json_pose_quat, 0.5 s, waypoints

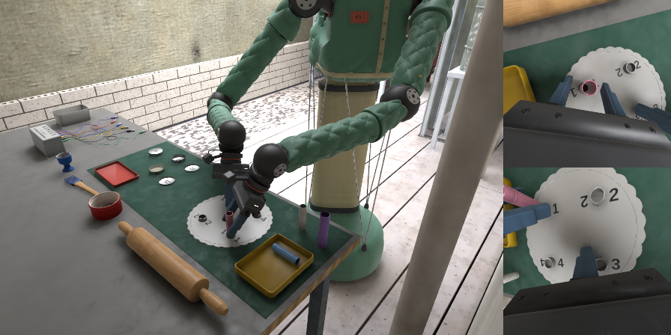R 718 -480 18, 48 0 -88, -43 -87 -23, 0. L 846 -461 40, 18 -51 -84, -94 -34 0, 53. Camera 1525 -331 595, -87 -9 -49, -9 100 -2
{"right": {"position": [0.718, -0.480, 0.018], "rotation": [0.062, -0.936, 0.247, -0.241], "gripper": 0.000}, "left": {"position": [0.846, -0.461, 0.040], "rotation": [0.164, 0.785, -0.551, 0.232], "gripper": 0.053}}

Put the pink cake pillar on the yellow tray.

{"right": {"position": [0.718, -0.479, 0.013], "rotation": [0.062, -0.937, 0.248, -0.236]}, "left": {"position": [0.849, -0.465, 0.032], "rotation": [0.164, 0.785, -0.550, 0.232]}}
